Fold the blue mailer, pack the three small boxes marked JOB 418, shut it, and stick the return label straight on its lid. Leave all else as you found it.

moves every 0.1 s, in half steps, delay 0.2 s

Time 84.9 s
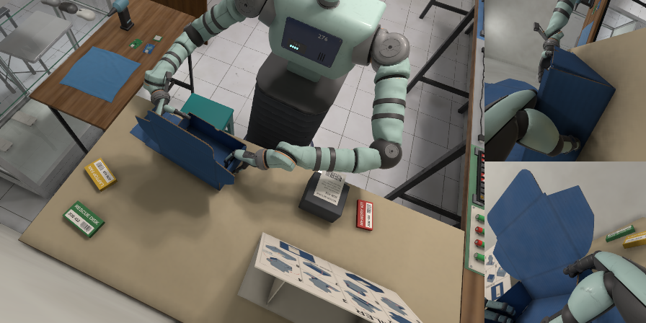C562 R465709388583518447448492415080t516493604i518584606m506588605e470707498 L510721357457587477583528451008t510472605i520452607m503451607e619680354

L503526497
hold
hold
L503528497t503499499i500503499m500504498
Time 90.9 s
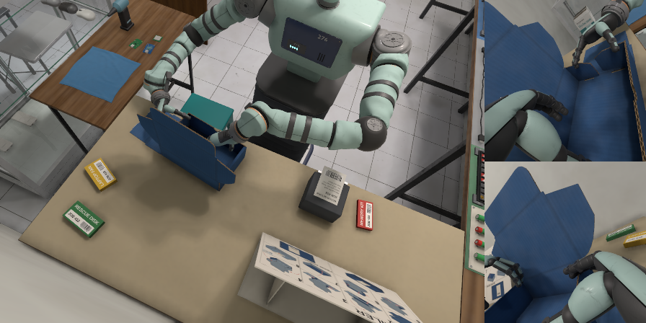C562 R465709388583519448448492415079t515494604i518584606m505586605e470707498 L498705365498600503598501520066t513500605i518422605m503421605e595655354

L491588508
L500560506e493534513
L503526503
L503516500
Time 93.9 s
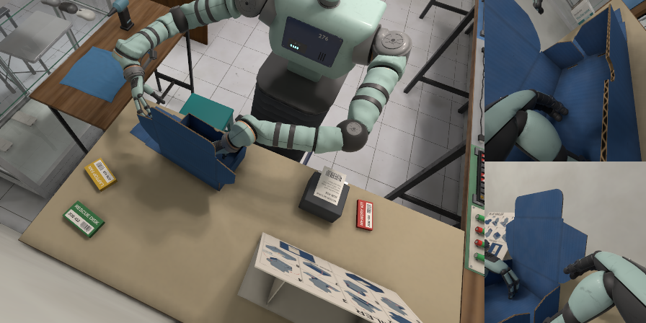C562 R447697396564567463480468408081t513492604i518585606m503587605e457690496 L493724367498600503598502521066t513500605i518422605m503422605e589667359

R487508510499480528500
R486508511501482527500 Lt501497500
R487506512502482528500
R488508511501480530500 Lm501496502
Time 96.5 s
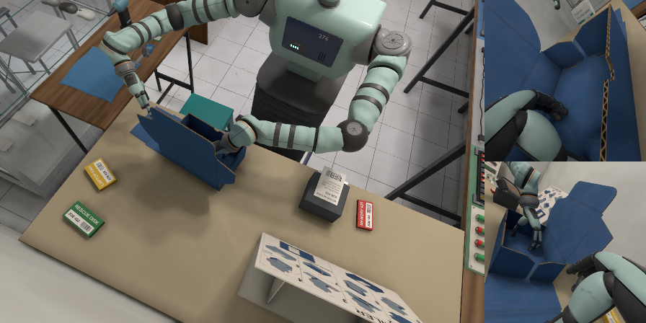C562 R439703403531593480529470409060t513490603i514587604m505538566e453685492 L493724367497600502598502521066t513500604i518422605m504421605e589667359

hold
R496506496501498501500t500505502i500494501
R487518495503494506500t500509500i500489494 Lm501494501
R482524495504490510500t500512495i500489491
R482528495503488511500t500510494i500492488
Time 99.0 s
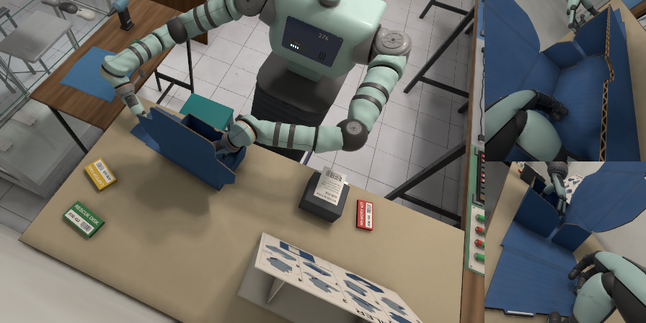C562 R434726402522596486544477413033t512508591i513570592m505537563e456692483 L493724367498600503598501521066t512500604i518422605m503421605e589667359

R504472496485496478500
R507468496479496473500t502503499 Lm501493502
R509468495477496470500
R512470492478494468500t503504498
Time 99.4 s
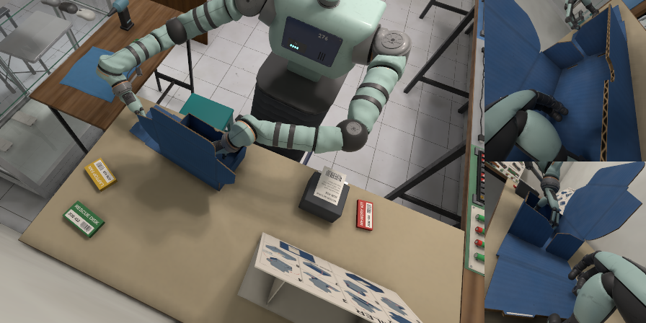C562 R434722402533592479543466416034t511507592i513570592m505537563e456691482 L493724367498600502598502521066t512501604i518422605m503422605e589667359

R514470489478494468500t504505498 Lm502492501
R522472485478496471500e515522478 Lt502495501
R527476482479498475500t503503499e522532477
R532484478482498478500t503501500e525534479
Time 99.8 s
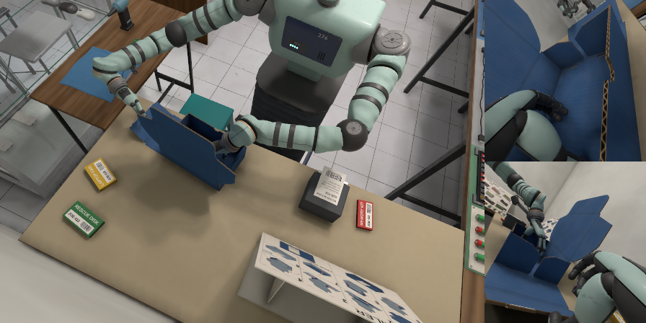C562 R436714401553578467536444425031t512509591i513570592m505537563e456692478 L493724367498600502598502521066t512501604i518422605m503422605e589667358

R535490475488498481500e526534481 Lt502495501m502492501
R535480478489496488500t501498501e525532482
R527450485489494497500t500498500e512512489
R530440485491494503500e504502496
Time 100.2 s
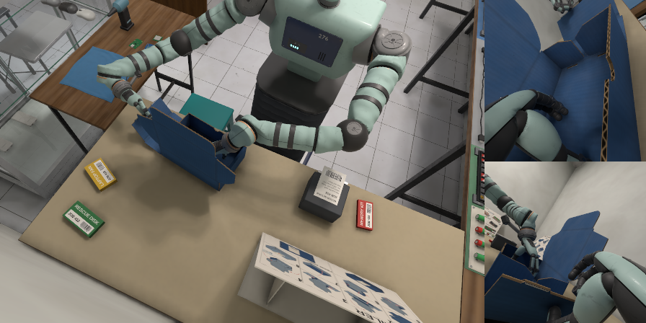C562 R442709397564566460529432433029t515511590i513570592m505537563e461698473 L494724367498600503598501521065t513499605i518422605m504421605e589667359

R536442480493494504500e502502496 Lm500493501
R545450474494494503500t499499500 Lt500496500
R550456469494494503500t499499500
R555464467493494504500t499499500
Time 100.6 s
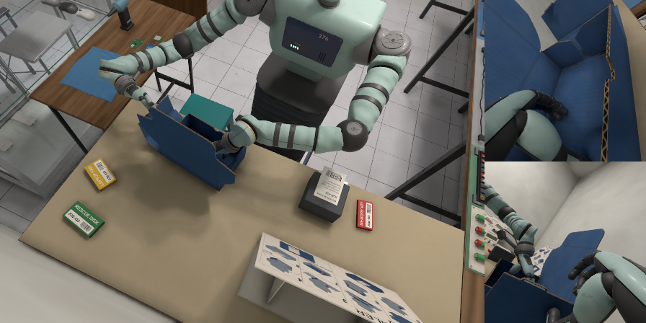C562 R450697393564565459534428439031t514510591i513570592m505537563e462700472 L494724367498600503598501521065t513499605i518422605m504421605e589667359

R559474466491492503500
R560484465491492503500
R562492463493492504500t499500500
R547498472494494503500
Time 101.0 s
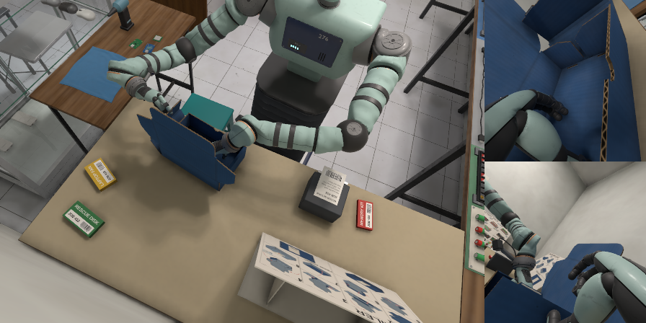C562 R462690386564565459539426445032t513509591i513570592m505537563e464702469 L494724367498600503598502521066t513500604i518422605m504421605e589667359

R522498485 Lt501496500
R483500508503500506500 Lm500493501
R440502535509500516500 Lm500493502
R415508550514500520500
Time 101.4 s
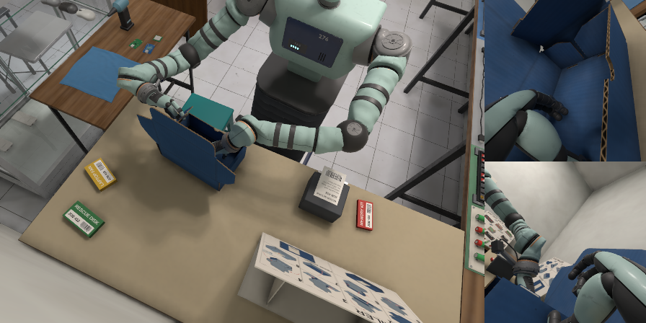C562 R470690381564565460543426448032t512509591i513570592m505537563e468704465 L494724367498600503598502521066t513500604i518422605m504421605e589667359

R411514554516500523500 Lt500497501
R411520554516500526500e464454523
R411522554518500527500e470454518
R431518541515500522500
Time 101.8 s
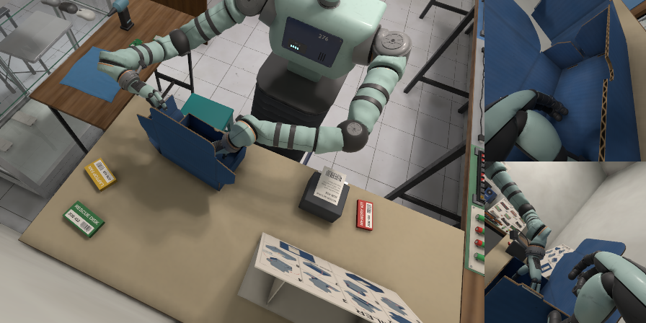C562 R452692393552579467554440441032t512509591i513570592m505537563e459695471 L494724367497600502598502521066t513500604i518422605m503421605e589667358

R467508518
R491502503501500504500
hold
hold
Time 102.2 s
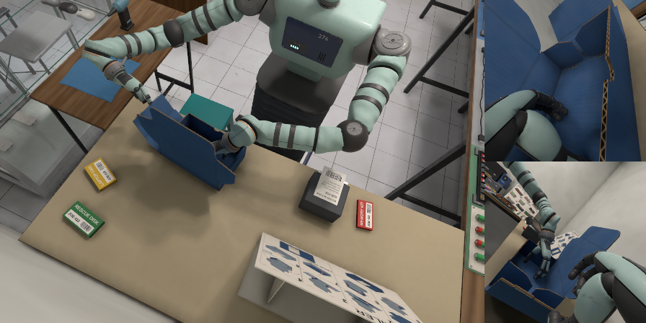C562 R440696400543586473560451437032t512509591i513570592m505537563e454688473 L493724367497600502598502521066t512500605i518422605m503422606e589667359

Lt501497501
Lm500492501
hold
R500500497
Lt501497500m501492500
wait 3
Rt501499503i500502504m500500503
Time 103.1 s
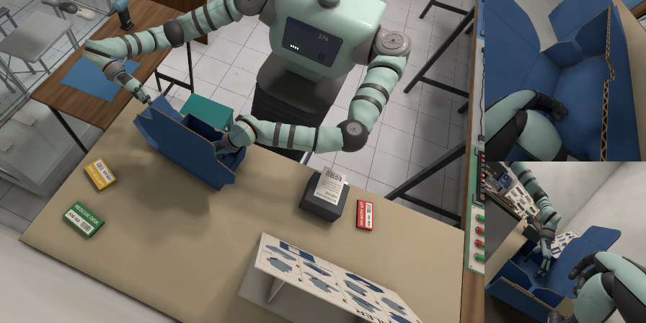C562 R440696400542587473560451437032t512509591i513570592m505537563e454688473 L493724367498600503598501521066t513500605i518422605m503421605e589667359

Rt503494509i501508510m499504518
Rt500488512i503515512m498522536
Rt499484509i504513508m498543537 Lm501493501
Rt500488504i505509502m499544523
Rt500493500m500532507
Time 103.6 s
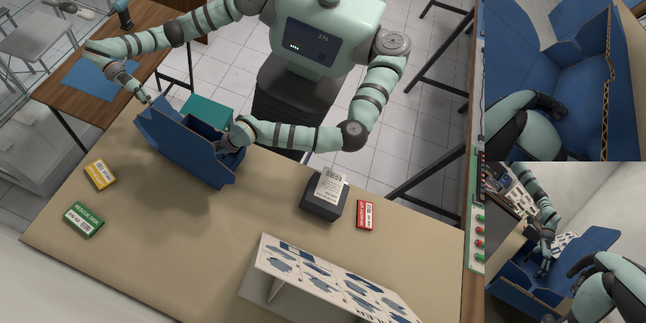C562 R440696400542587473560451437046t514502600i513580603m504541583e454688473 L493724367498600503598501521066t513500605i518422605m503421605e589667359

Rm500516500 Lm501493502
Lt501497500
R497498500501502499500t499503501i500497501m500499499
R487494507502510487500t499509501i500491500m500492499
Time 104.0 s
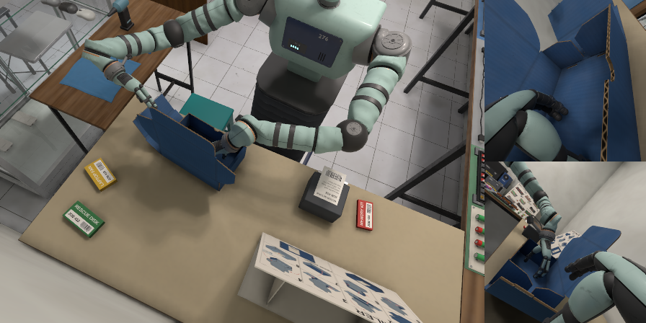C562 R440696400542587473560451437081t513490603i518588605m503587606e454688473 L493724367498600503598501521066t513500605i518422605m503421605e589667359

R476492515501518477500t500511501i500488501m500489500
R471502519499518476500t500512500i500490499m500488500
R473522523496516476500t500511500i500490500m500488500
R477554528494510476500t500507500i500500499m500493500
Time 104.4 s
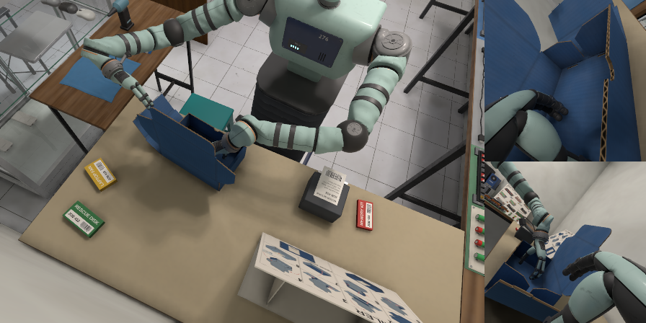C562 R437695402548583470551447433069t513498605i518579606m503581605e454688475 L494724367497600502598502521066t513500604i518422605m504421605e589667359

R484576526492502480500t500511500i500493500m500496500e519530488
R505556509492500486500t500502500i500498500e522532482 Lm500493501
R527520485495498491500t500504500i500496500m500497500e521530491
R542492471494496497500t501517497i500488499m500492499 Lt501497501m500492501
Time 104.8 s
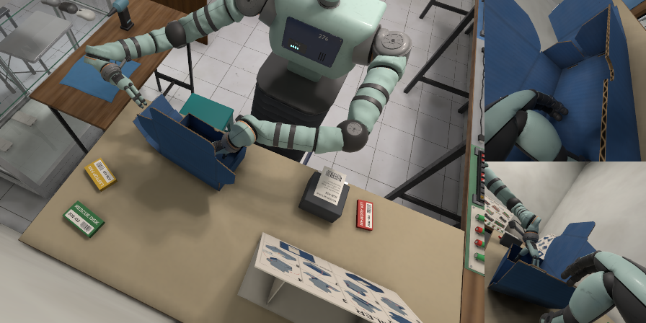C562 R433705407559572463536436432049t513509605i518572605m503571605e457693476 L494724367497600502598502521066t513500604i518422605m504421605e589667358

R550478466493494498500t500503500i500497500m500499500
R552472465492494500500t500496500i500502500m500501500
R550472463492494500500
R549472464492494500500
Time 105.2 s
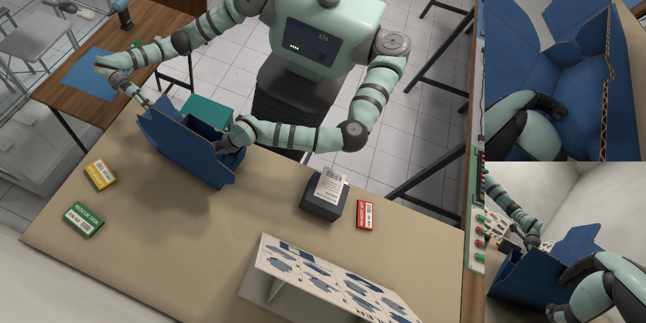C562 R441705403563567461535431437031t513520604i518562605m503565605e461699475 L493724367498600503598502521066t513500604i518422605m503421605e589667358

R552476465492494500500
R553492463490492501500
R550508463490492504500t500499500i500502500
R542520463493492507500 Lm501492501
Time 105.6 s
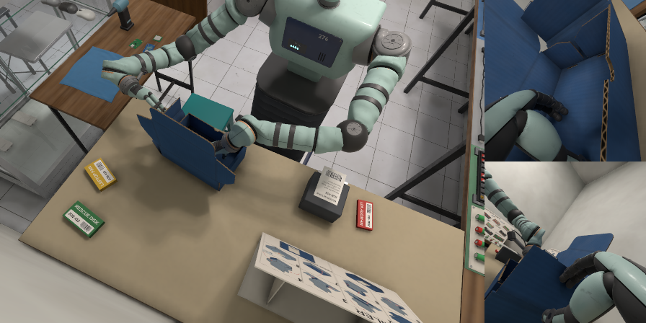C562 R452700395564565459538427443042t513512604i518566605m503568605e465703472 L493724367498600503598502521066t513500605i518422605m503421605e589667359

R529530464495490510500
R516540471500492514500
R508544479507496521500
R506534486513498526500i500499500
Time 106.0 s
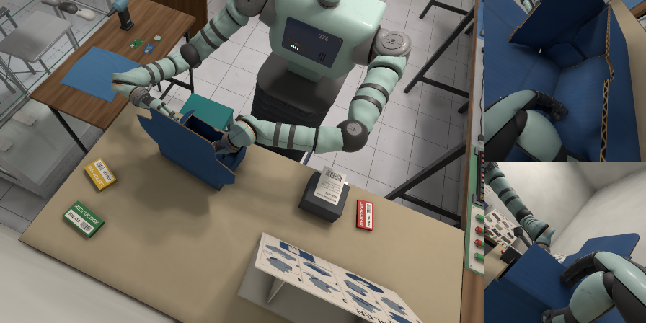C562 R462703387564566460545426450044t513511604i518568605m503568605e469706466 L494724367498600503598502521066t513500605i518422605m503421605e589667359

R507520490518500530500
R507512493519500532500m500497500e497494497
R507512493520500530500e494492497
R507512493522500532500e486486502
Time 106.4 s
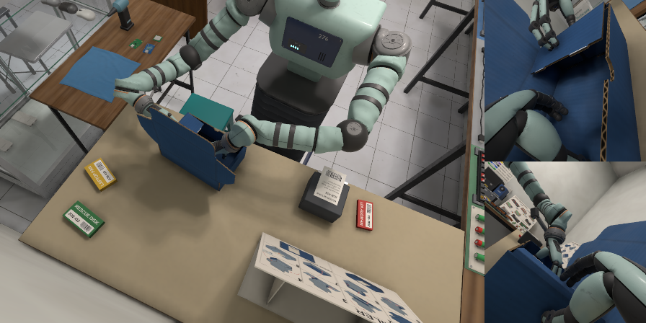C562 R463711384551580467559440446046t513510604i518568605m503570605e469705464 L493724367498600503598502521066t513500605i518422605m503421605e589667359

R509510495520500530500
R507510496519500529500
R506510494518500530500t500502500m500498500
R506510494519500532500 Lt501498500
